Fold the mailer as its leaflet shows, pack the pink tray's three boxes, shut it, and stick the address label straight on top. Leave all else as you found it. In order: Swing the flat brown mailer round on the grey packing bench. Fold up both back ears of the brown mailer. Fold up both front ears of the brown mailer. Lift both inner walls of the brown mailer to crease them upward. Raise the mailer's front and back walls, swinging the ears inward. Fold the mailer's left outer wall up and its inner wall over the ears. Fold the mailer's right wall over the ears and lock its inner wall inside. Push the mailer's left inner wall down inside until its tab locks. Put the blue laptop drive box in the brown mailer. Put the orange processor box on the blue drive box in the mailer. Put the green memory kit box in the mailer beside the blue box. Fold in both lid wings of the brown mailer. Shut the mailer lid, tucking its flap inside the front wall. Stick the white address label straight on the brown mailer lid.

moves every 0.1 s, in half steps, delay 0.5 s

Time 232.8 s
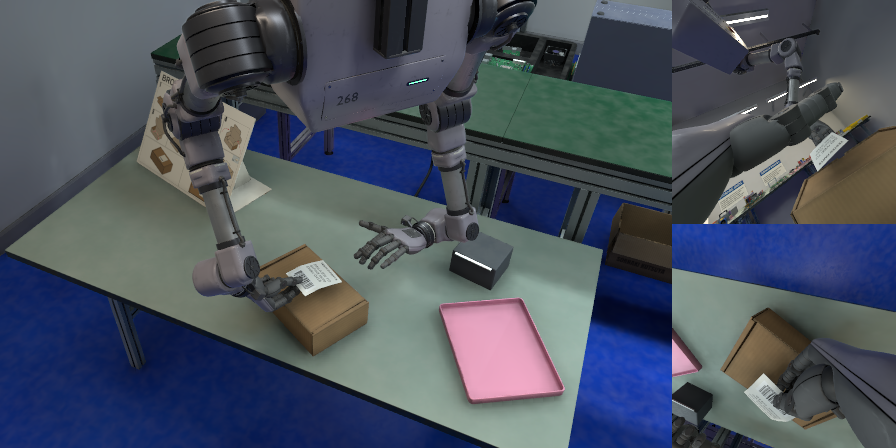C541 R483745483577511563492599494000t515541624i521553625m505550626r488543556l472540551e437642494 L525745498436556448543583536045t613454554i526394624m505394625r485401622l461399604e561660533

R503512503487498501500 L472514525523500467500
R505510504487498501500 L471516527523500468500
R503508503489500500500 L474516524518498475500
R504506502491500500500 L476518520513498481500
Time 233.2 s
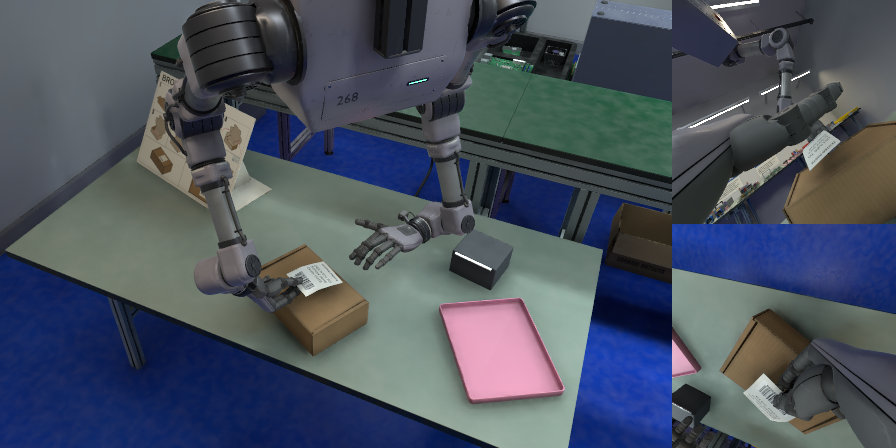C541 R484746484577514563492599488000t515541624i521553625m505550626r488543556l472540551e438642495 L522747501443568454553573543045t613454554i526394624m505394625r485401622l461399604e556654541

R502504501 L473520512507500490500
L471522502
L469522495
L473522492
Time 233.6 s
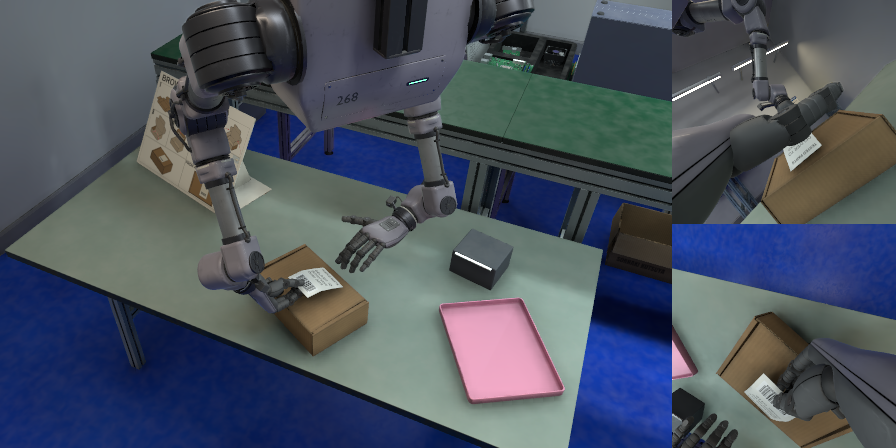C541 R484749485576520562492597479000t515541624i521553625m505550626r488543556l472540551e440641497 L517751507461586466567552553045t613454554i526394624m505394625r485401622l461399604e546644548

L484522493
R500500500 L495522498
L500524500
L500524500
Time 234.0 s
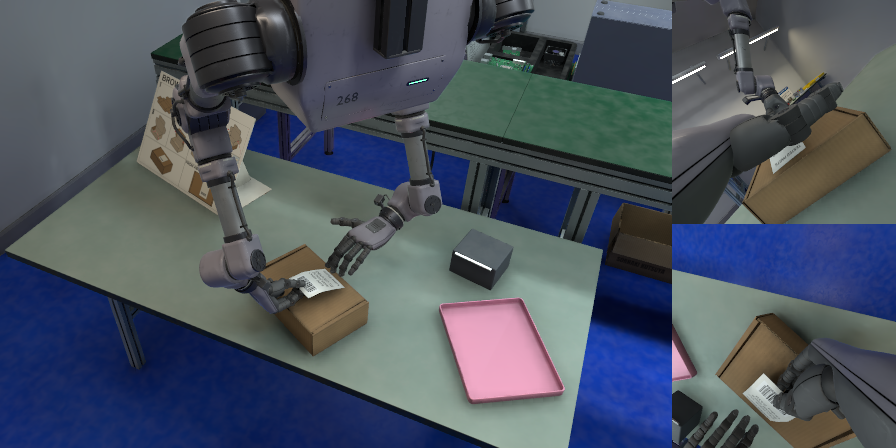C541 R485749485576521562492597477000t515541624i521553625m505550626r488543556l472540551e441641497 L511756508465588469570547554045t613454554i526394624m505394625r485401622l461399604e541646545

L501520498
L500516500
hold
Lr500503500
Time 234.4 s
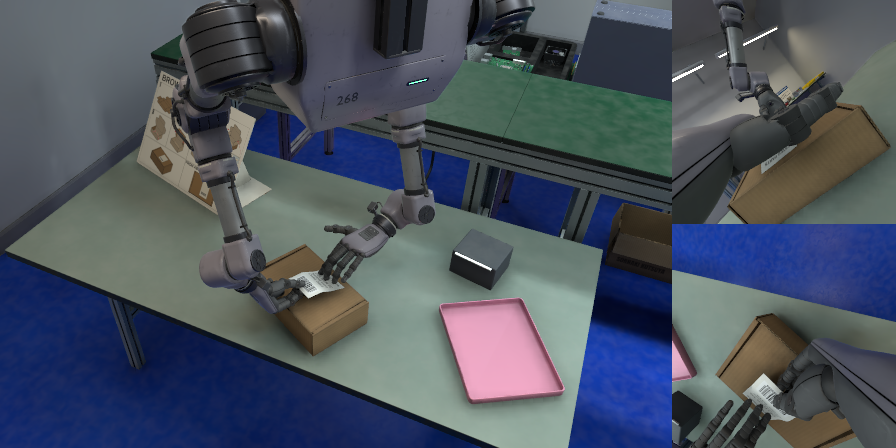C541 R485749485576521561492597477000t515541624i521553625m505550626r488543556l472540551e441641497 L509761508465588469569547555045t613454554i526394624m505394625r485401622l461399604e542650541

Li500503501m500503501r501505501
L500506500r501507501
Rt501510496i500494497m500495497 Lr501509502
Rt500504499i500498499m500498499 L500506500
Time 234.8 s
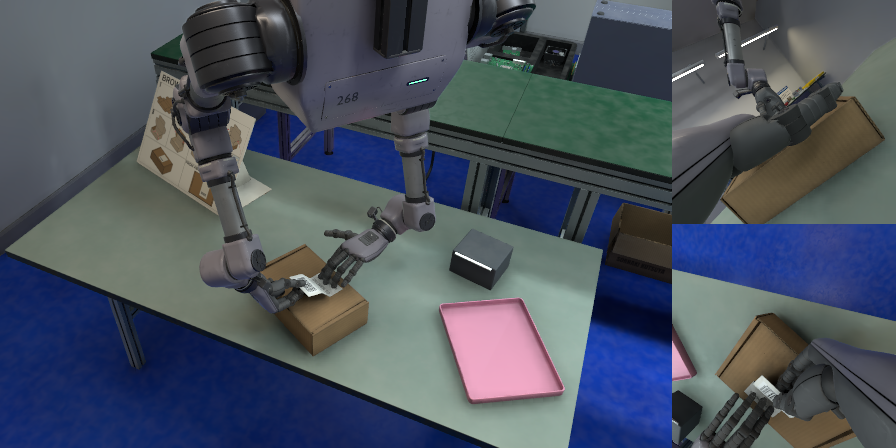C541 R485749485576521562492597477000t515541624i521553625m505551626r488543556l472540551e441641497 L509764508464588468569548554047t613454554i526392623m505392624r484399621l461399604e544653538

R498498499t500499500i500501500m500501500
R498496499 Lr501509502
R500496500t500499500i500501500m500501500
R500496500i500501500m500502500
R499494497t500497500i500503500m500504500 Lr501509501
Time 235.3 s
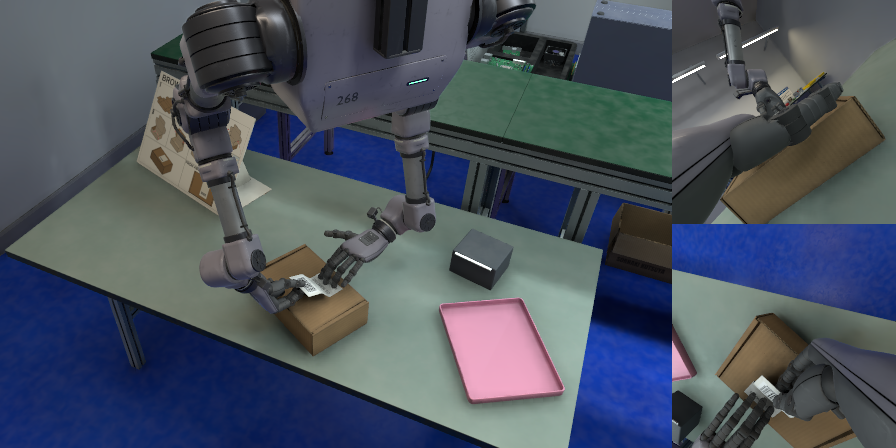C541 R485749485576521562492597477000t515541624i521553624m505551626r488543556l472540551e441641497 L509764507464587468569548554047t613454554i526393624m505392625r484400621l461399604e544653537

R492492492t500493499i501508500m500510499r500499503l500499502
R486492487t500491500i501512500m500514499r500499505l500499504 Lr501510501
R479490484t500490499i501515499m500515497r500499506l500499504
R472490479t500492500i501512498m500512497r500499506l500499505 Lr501510501
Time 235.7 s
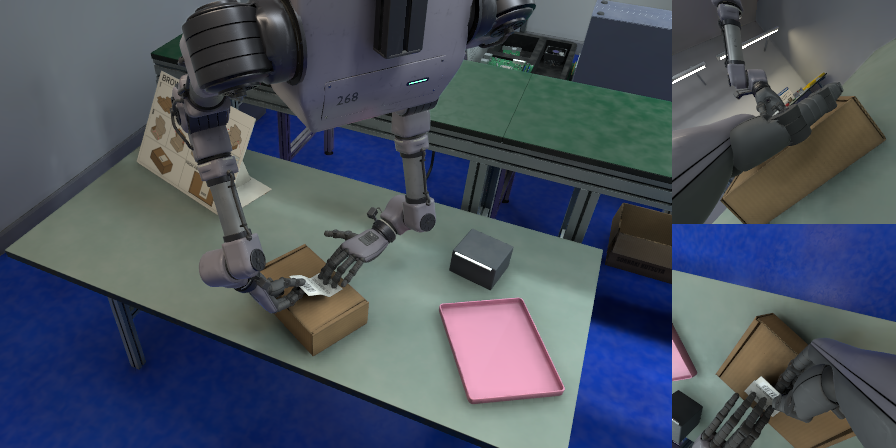C541 R485749485576521562492597477000t515539625i521555625m505552626r488543556l472540551e441641497 L509764507464587467569549554046t613454554i526393624m505393625r485401622l461399604e544653537

R465490471i501509499m500508498r500499505l500499504
R457490464r500499504l500499504 L502504501r501509501
R445484456i500501500m500497501 L503484503m500503501r501508501
R437480450i500498500m500494502 L505464504
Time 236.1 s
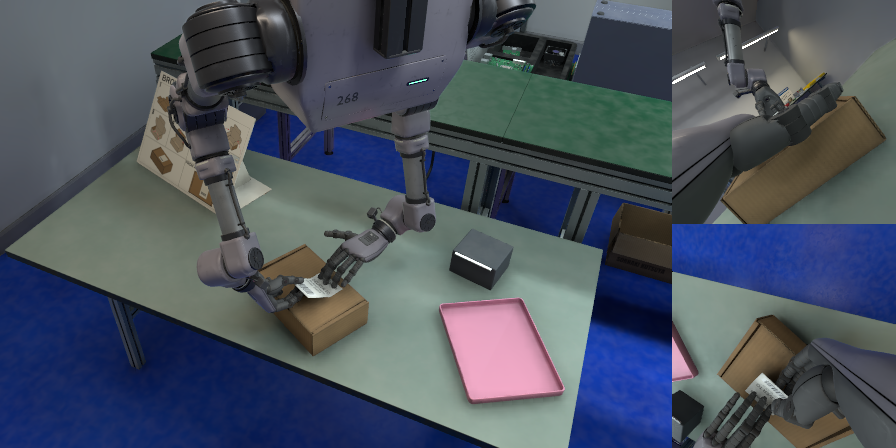C541 R483747483576521561492597477019t515532624i522567626m505565626r488542559l472539553e438640497 L509764507464587467569549554047t613454554i526393624m505392625r485401622l461399604e544653537

R437480450i500497500m500494502 L495452498m500499500r500504500
R442482453i500496501 L485452489500500500500m500499500r500502500
R465490471i500496501m500498500 L487470490
R489496491i500496501 L497490497
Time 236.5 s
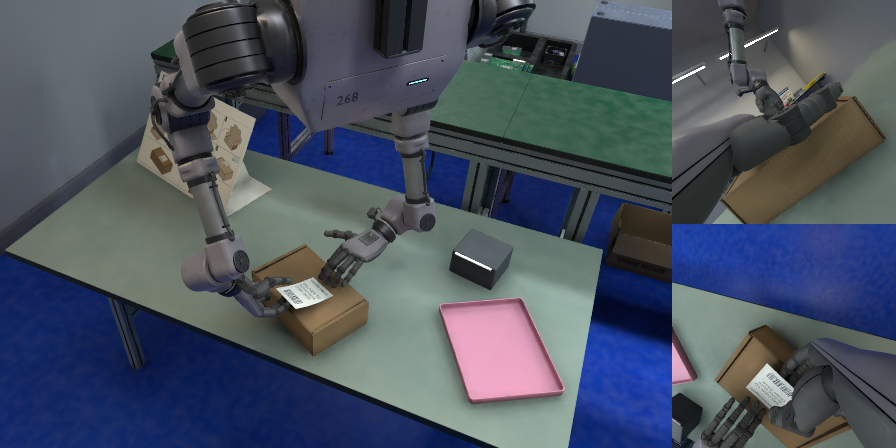C541 R474745477576521562492597477036t515526624i523578624m505575623r489540565l473538558e427638492 L509763507464588468569548554045t613454554i526394624m505393625r485403622l461399604e543652539

hold
Ri500498500
hold
Ri500499500
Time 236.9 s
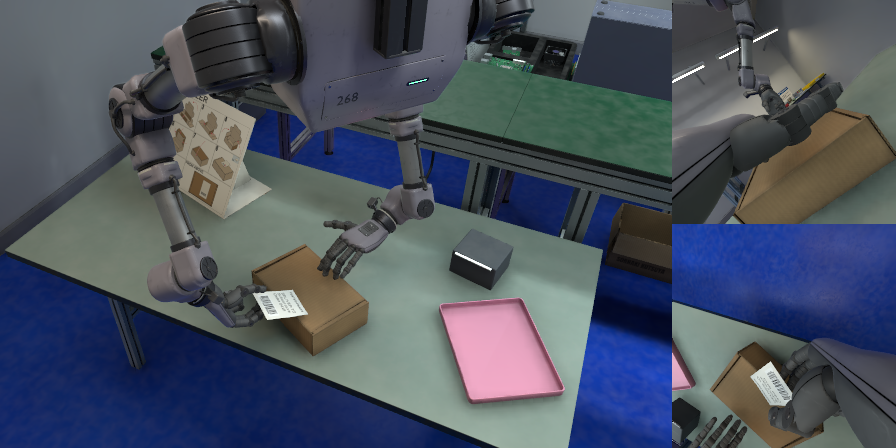C541 R461741467576521562492597477031t515525624i523574625m505569625r489540566l473538559e414635483 L507754506464588469569547554045t613454554i526395624m505394626r485410622l461399604e537644546

R502502501
hold
hold
hold
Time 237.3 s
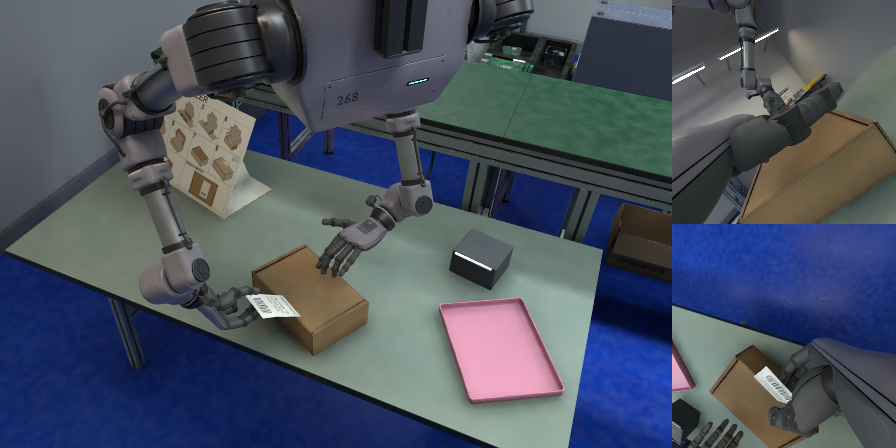C541 R461741466576521562492597477029t515525624i523571625m505568625r489540566l473538559e413635483 L507753506465588469569547554045t613454554i526395624m505394626r485411623l461399604e537643546

R502490501504498495500 L530504517
R505482504506498492500 L556506531
R516486514507500490500 L545504522
R524494524508500491500i500501500
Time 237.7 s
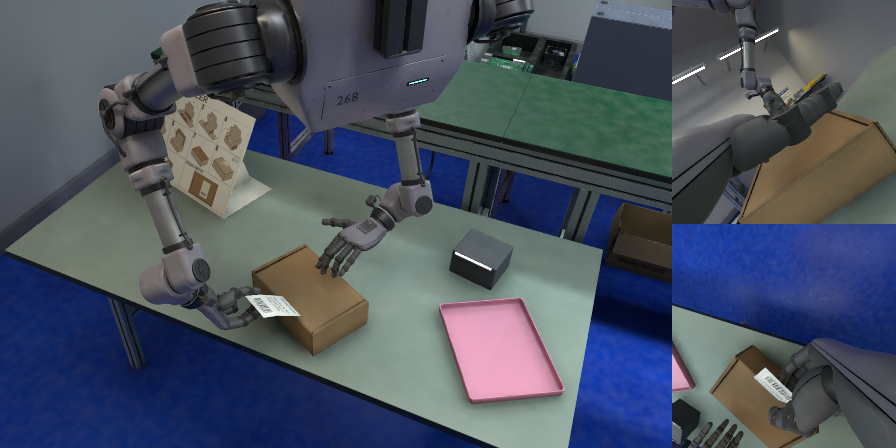C541 R461741466576521562492597477029t515526624i523570625m505568625r489540566l473538559e414635483 L507753506465588468569547554045t613454554i526395624m505394626r485411623l461399604e537643546

R536500531508500492500 L498500499
R551502542505500493500
R555502548
R554502546
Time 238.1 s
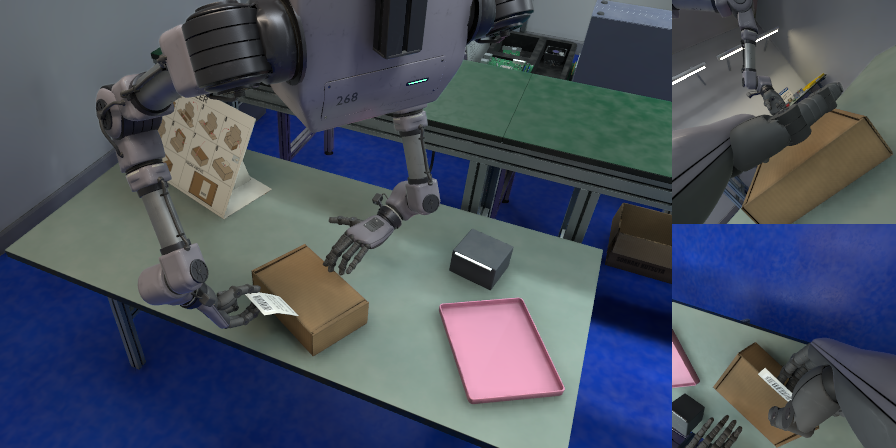C541 R462738467576516563496598479029t515526624i523570625m505568625r489540566l473538559e413635482 L515754510465588469570547554045t613454554i526395624m505394626r485411623l461399604e544644548

R551504542
R550506541
R538510532
R526512520
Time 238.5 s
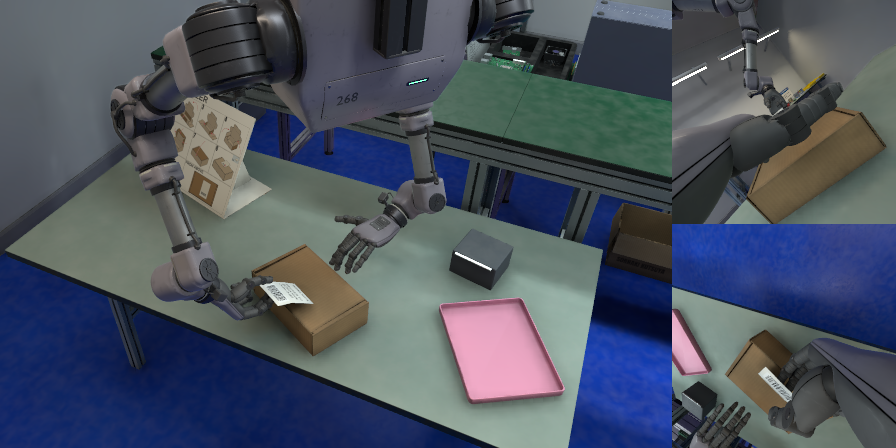C541 R471738475577509563501599484029t515526624i523571625m505568625r489540566l473538559e422637489 L515754510465588469569547554045t613454554i526395624m505394626r485411623l461399604e544644548

R515516511 L500500500
R506518507498500504500
R500518500491500511500
R497516497483500519500
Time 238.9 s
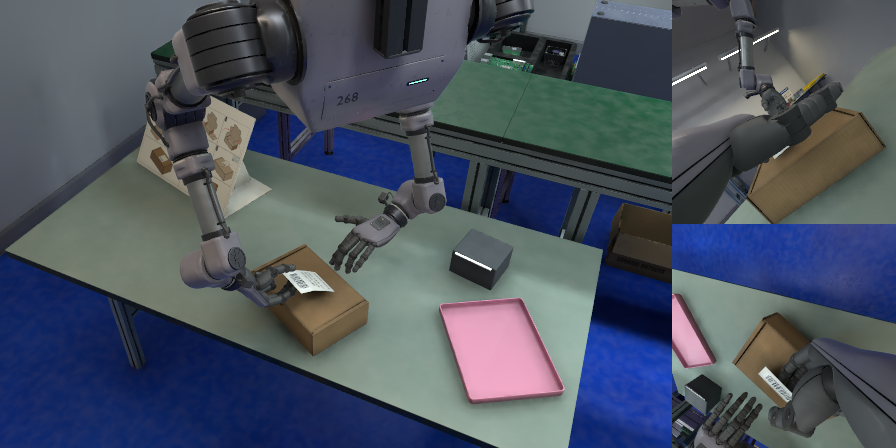C541 R482739484577509563501599484029t515526624i523571625m505568625r489540566l473538559e434638497 L515754511465588469569547554045t613454554i526395624m505394626r485411623l461399604e544644548

R497516497482500521500
R498516499484500521500
R498514499486500518500
R500512500489500515500
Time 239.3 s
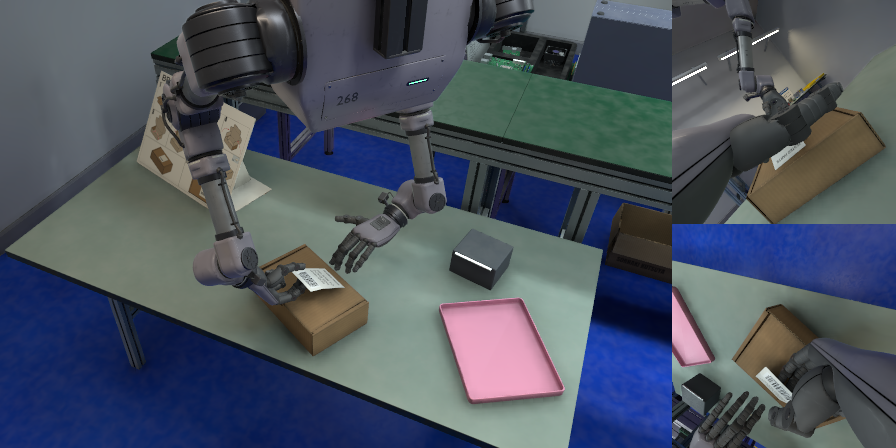C541 R485743486577512563499598483029t515526624i523571625m505568625r489540566l473538559e438639498 L515754511465588468569547554045t613454554i526395624m505394626r485411623l461399604e544644548

R500508500494500508500
R500502500497500503500
hold
hold
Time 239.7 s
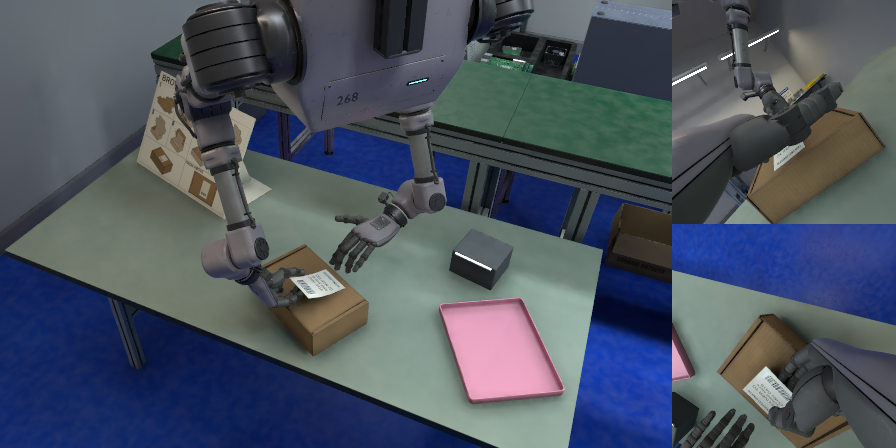C541 R484747486573531560484594470029t515526624i523571625m505568625r489540566l473538559e444636503 L515754511465588469569547554045t613454554i526395624m505394626r485411623l461399604e544644548

Ri500500499
hold
hold
hold
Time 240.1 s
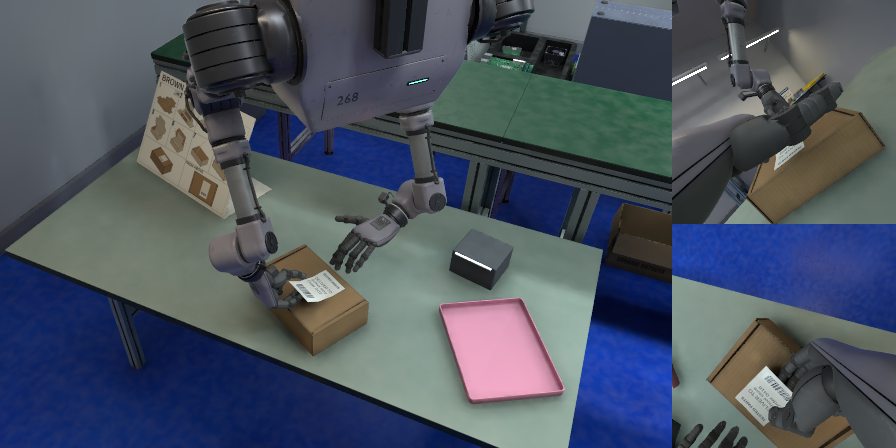C541 R484748485572538559480592466029t515526624i523571625m505568625r489540566l473538559e447635504 L515754511465588468569547554045t613454554i526395624m505394626r485411623l461399604e544644548

R500500500500498500500i500500501 L484512493
R499502497500496500500 L470524484
R498500495500496500500 L469530482
R501500498 L480530487
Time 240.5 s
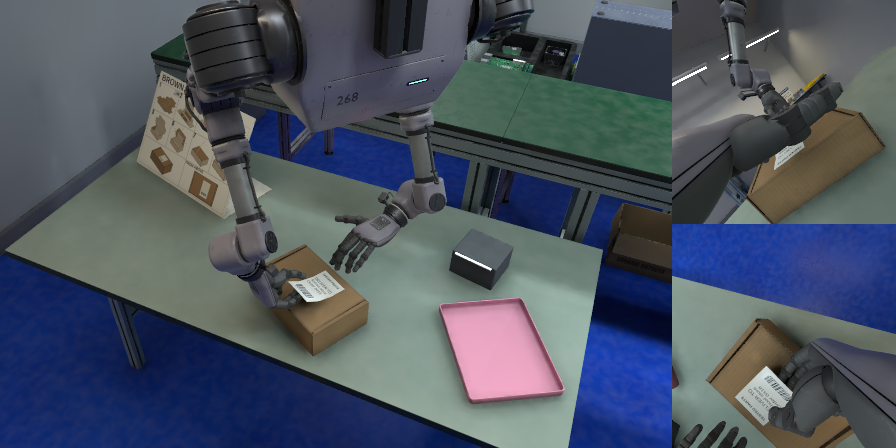C541 R484748485572538559480592466029t515526624i523571625m505568625r489540566l473538559e447635504 L515754511465588468569547554045t613454554i526395624m505394626r485411623l461399604e544644548

L492530494
L497530497
L500524500
L500522500r500503501
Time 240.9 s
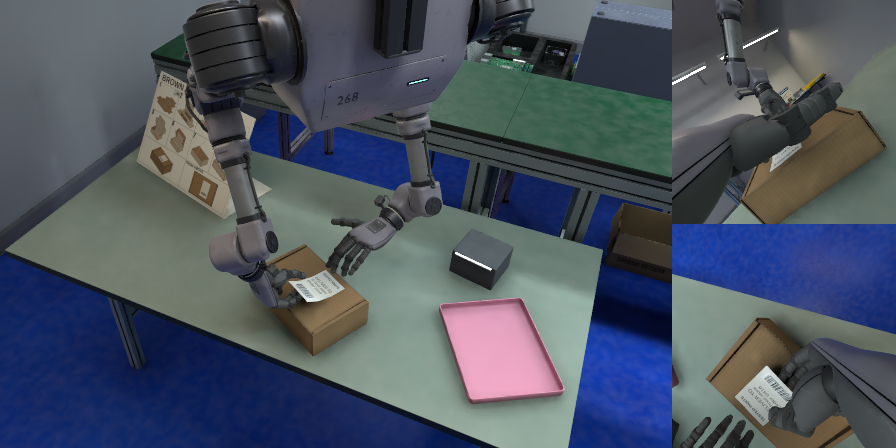C541 R484749485570538560480592466029t515526624i523571625m505568625r489540566l473538559e447636504 L511758508465588468569548554045t613454554i526395624m505394626r485411623l461399604e542648543

L497520497
hold
Li500501501
hold
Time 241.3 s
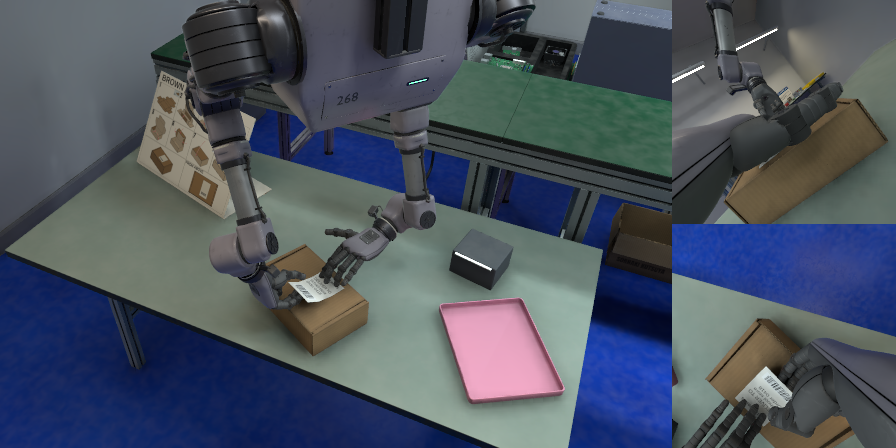C541 R484749485570537561480592466029t515526624i523571625m505568625r489540566l473538559e447636504 L509763508464587467569548554045t613454554i526395624m505394626r485406621l461399604e544653538

Lm500502500r500505501
hold
hold
Ri500501500
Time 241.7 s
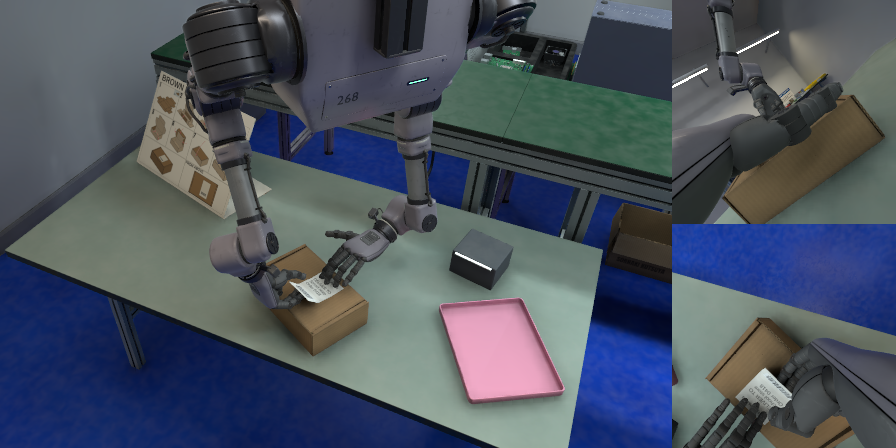C541 R484749485570537561480592466029t515526624i523570625m505568625r489540566l473538559e447636504 L509764508463586466568550553047t613454554i526393624m505392625r485402621l461399604e546654536

R497498497
Lr500503501
hold
hold
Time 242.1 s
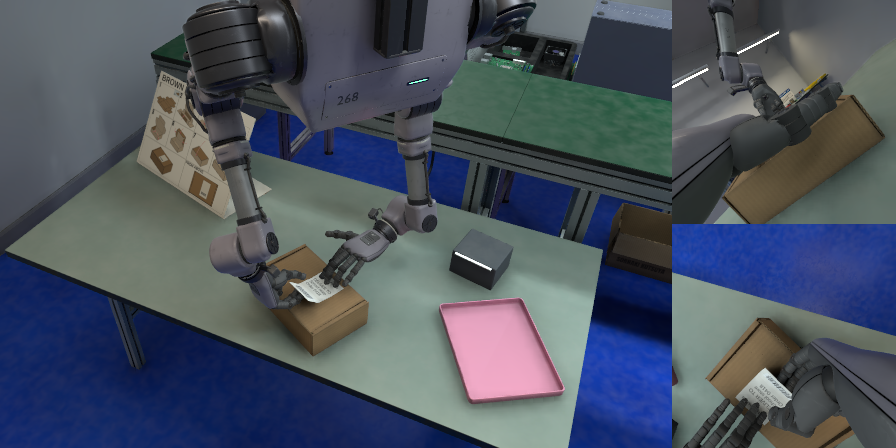C541 R484749485570537561480592466029t515526624i523570625m505568625r489540566l473538559e447636504 L509764508463586466568550553047t613454554i526393624m505392625r485402620l461399604e546654536

L499494497r500504501
L499478497
L489474491
L478480481502500501500
L466496472499500502500
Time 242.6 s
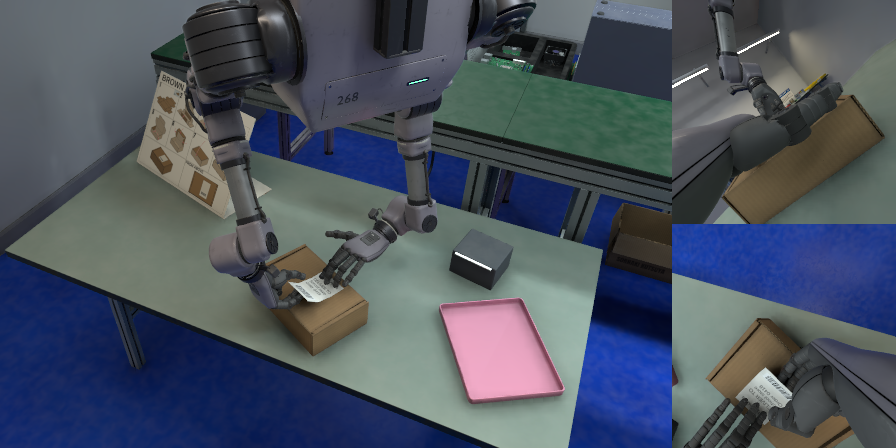C541 R484748485570537561480592466029t515526624i523571625m505568625r489540566l473538559e446636504 L509764508463586466568550553047t613454554i526393624m505391625r485401620l461399604e546655536

L466510472497500503500
L478520481
L492526492
L499524497
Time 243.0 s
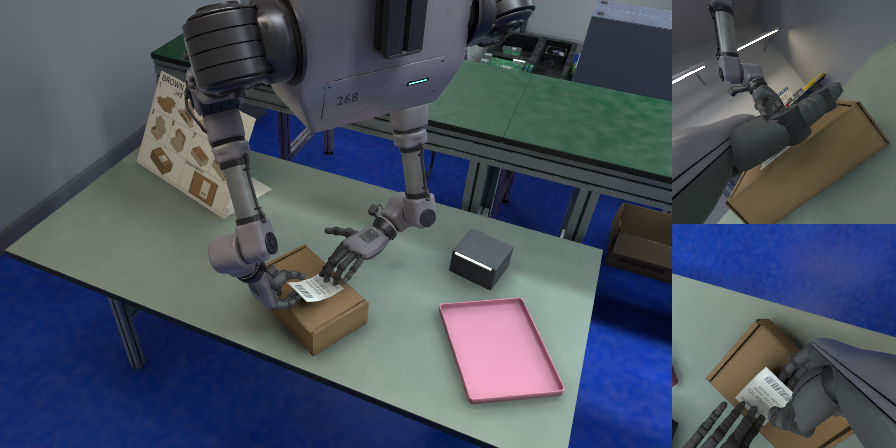C541 R484748485570537561480592466029t515526624i523571625m505568625r489540566l473538559e446636504 L508760506464588468569548554044t613454554i526396625m505394625r485405621l461399604e540650540

L502520501
L501516498i500501500r500503501
Ri500498499m500498499 L501514498r501505501
hold
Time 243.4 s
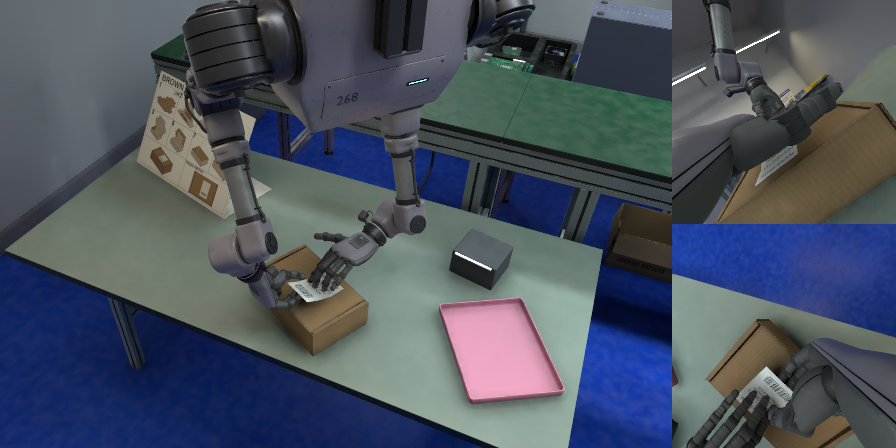C541 R484748485570538561480592466030t515526624i523571626m505569625r489540566l473538559e447636504 L502763502463587467568550553045t613454554i526395625m505393625r485405621l461399604e539654534

R497498497m500497499 Lr501506501
R494498493i500498499
R488498488i500498500
R483500484i500497500
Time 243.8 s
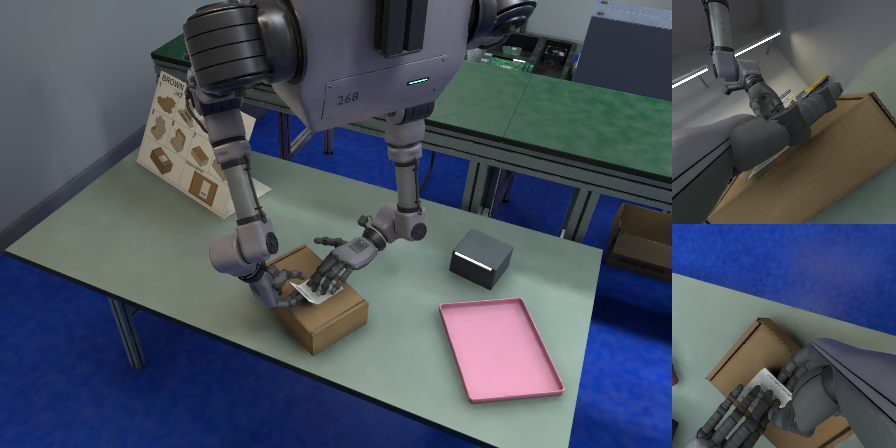C541 R484749485570537561481592466031t515526624i523573626m505570626r489540566l473538559e447636504 L502765502461585465567552553047t613454554i526393624m505391625r485401620l461399604e542656532

R479498482 Lr501507501
R475496478m500496498
R472496475 Lm500502501
R478496480i500496499m500494497
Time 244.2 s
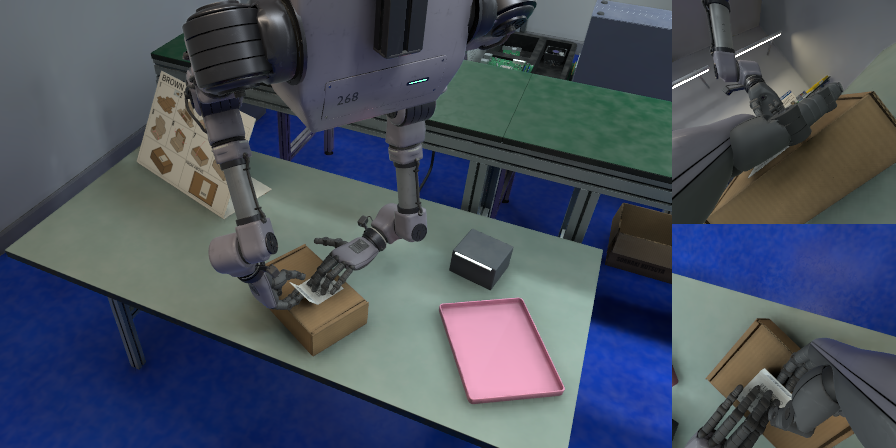C541 R483748485570537561481592466030t515526624i523572625m505569626r489540566l473538559e445636503 L502765502461585465567552552047t613454554i526393624m505391625r485401620l461399604e542656532

Ri500499500m500501500 Li499501501
Rm500502501
Li499502501
Li499503501
